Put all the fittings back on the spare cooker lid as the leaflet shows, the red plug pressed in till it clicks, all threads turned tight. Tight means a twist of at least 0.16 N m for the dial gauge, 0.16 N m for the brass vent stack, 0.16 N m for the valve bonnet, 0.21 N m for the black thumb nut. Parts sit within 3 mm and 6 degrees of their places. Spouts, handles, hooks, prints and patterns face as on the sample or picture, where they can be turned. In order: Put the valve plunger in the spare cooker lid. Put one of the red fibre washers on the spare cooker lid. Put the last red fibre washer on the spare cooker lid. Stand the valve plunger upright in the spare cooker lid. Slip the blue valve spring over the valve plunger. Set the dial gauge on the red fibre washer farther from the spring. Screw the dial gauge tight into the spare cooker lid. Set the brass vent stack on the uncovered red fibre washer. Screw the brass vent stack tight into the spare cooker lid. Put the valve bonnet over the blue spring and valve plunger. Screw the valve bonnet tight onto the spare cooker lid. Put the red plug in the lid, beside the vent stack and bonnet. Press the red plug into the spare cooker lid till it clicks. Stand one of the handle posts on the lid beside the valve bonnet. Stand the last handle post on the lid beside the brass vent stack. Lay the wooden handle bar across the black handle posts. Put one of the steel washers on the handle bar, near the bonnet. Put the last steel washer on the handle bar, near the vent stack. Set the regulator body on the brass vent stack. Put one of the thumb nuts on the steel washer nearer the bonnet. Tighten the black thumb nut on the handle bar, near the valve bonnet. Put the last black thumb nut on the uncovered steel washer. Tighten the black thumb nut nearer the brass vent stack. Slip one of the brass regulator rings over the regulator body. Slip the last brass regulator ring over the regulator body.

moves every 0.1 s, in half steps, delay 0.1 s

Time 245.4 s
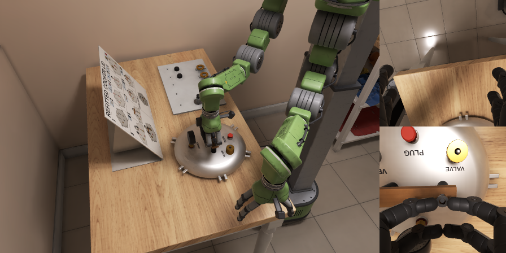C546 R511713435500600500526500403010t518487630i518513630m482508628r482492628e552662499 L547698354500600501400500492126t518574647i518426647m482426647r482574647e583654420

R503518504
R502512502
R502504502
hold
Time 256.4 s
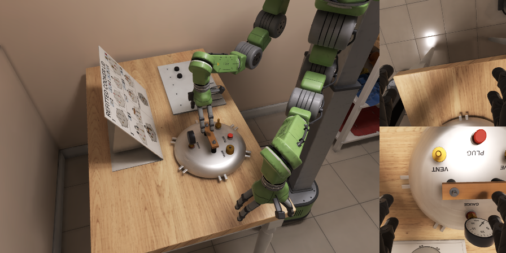C546 R504706463500600500526500404126t518426646i518574646m482574647r482426647e553669516 L547698354500600501400500492126t518574647i518426647m482426647r482574647e583654420

R498484535t500513500i500488500m500488500r500512500
R495490552t500510500i500489500m500489500r500511500
R493500564t500506500i500489500m500489500r500511500
R492508570t500504500i500488500m500489500r500511500
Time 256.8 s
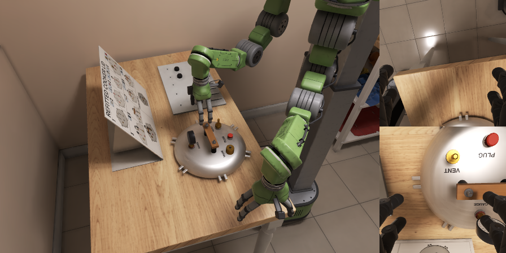C546 R502704473500600500526500404101t518442647i518559647m482560647r482441647e555669523 L547698354500600501400500492126t518574647i518426647m482426647r482574647e583654420

R494512570t500504500i500488500m500489500r500511500
R494514568t500505500i500488500m500489500r500511500
R494514568t500507500i500488500m500489500r500511500
R494516568t500508500i500488500m500489500r500511500
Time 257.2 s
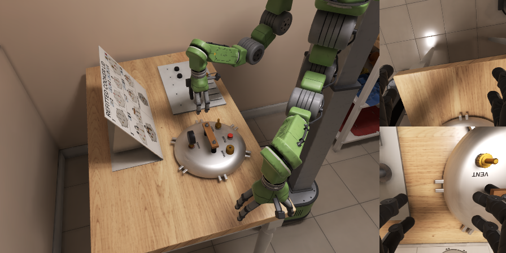C546 R501707488500600499526499404081t518448647i518545647m482546647r482454647e559672531 L547698354500600501400500492126t518574647i518426647m482426647r482574647e583654420

R492516568t500508500i500488500m500489500r500511500
R492518568t500509500i500488500m500488500r500512500
R493520566t500509500i500488500m500488500r500512500
R493522566t500509500i500489500m500488500r500513500
